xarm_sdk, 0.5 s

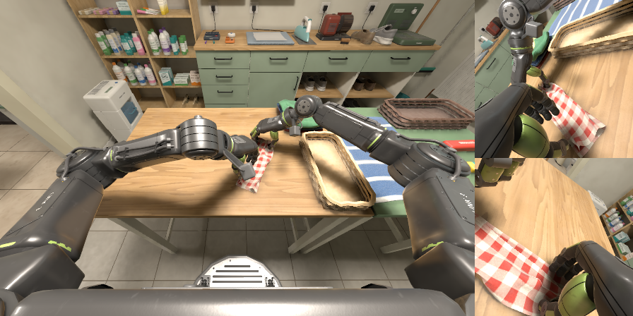R 554 -105 18, 1 5 -100, 36 93 5, 45, tips 15 17 124, 21 77 125, 4 77 125, -13 78 122, -28 79 110. L 390 -25 90, 6 -5 -100, -72 69 -8, 38, tips 15 -20 125, 21 -73 126, 4 -73 125, -13 -73 122, -28 -76 109. Base. Head 0 50. Camera 100 -1 477, 64 0 -77, 0 -100 0
right.set_servo_cartesian([554.1, -104.7, 18.4, 177.1, -0.7, 159.2])
right.set_gripper_position(397)
right.move_thumb(14.8, 16.9, 124.1)
right.move_index(21.0, 76.7, 125.4)
right.move_middle(3.7, 76.8, 125.3)
right.move_ring(-13.0, 77.7, 121.5)
right.move_little(-28.0, 79.2, 109.5)
left.set_servo_cartesian([390.1, -24.9, 89.9, -175.4, 0.2, -133.6])
left.set_gripper_position(337)
left.move_thumb(15.2, -20.3, 124.5)
left.move_index(21.0, -73.2, 125.5)
left.move_middle(3.7, -73.4, 125.3)
left.move_ring(-12.7, -73.4, 121.8)
left.move_little(-27.5, -75.8, 109.3)
base.move(0.0, 0.0, 0.0)
head.move(-0.1, 50.0)

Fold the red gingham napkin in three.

right.set_servo_cartesian([555.5, -101.1, 19.6, 177.6, -0.6, 159.1])
right.set_gripper_position(477)
right.move_thumb(14.7, 11.8, 124.1)
right.move_index(21.0, 81.2, 125.4)
right.move_middle(3.6, 80.9, 125.3)
right.move_ring(-13.0, 81.7, 121.5)
right.move_little(-27.0, 84.3, 109.5)
left.set_servo_cartesian([390.1, -30.7, 89.7, -176.0, 0.3, -123.7])
left.set_gripper_position(340)
left.move_thumb(15.5, -20.0, 124.5)
left.move_index(20.9, -72.8, 125.5)
left.move_middle(3.7, -73.5, 125.3)
left.move_ring(-12.7, -73.5, 121.8)
left.move_little(-27.5, -76.2, 109.3)
base.move(0.1, 0.0, 0.0)
